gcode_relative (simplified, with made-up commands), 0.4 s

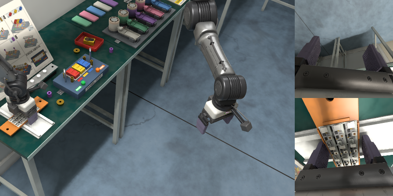R 82 -430 18, 0 0 -100, 86 51 0, 72. L 512 105 212, 0 0 -100, 0 -100 0, 94. Base. Camera 906 -474 1022, -53 39 -75, 48 87 12

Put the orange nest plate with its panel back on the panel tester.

T1 G91 G1 X-0.1 Y-0.1 Z-1.2 A0.0 B0.0 C0.0 S46.7
